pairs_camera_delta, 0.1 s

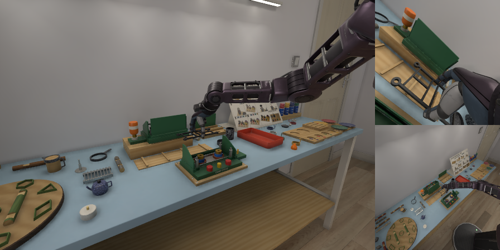R 44 33 763, 1 95 30, -49 -26 84, 60, tips 13 4 104, 20 77 106, 5 77 105, -8 34 48, -18 33 44. Base. Camera 355, -1 -96 -29

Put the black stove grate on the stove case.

position x=+21 y=+0 z=-56 rotation rx=-0.3 ry=+0.0 rz=-0.1 grip=-15 thumb thumb_x=+0 thumb_y=+16 thumb_z=-1 index index_x=-1 index_y=-7 index_z=+0 middle middle_x=+0 middle_y=-8 middle_z=-1 ring ring_x=+0 ring_y=+0 ring_z=+0 little little_x=+0 little_y=+0 little_z=+0
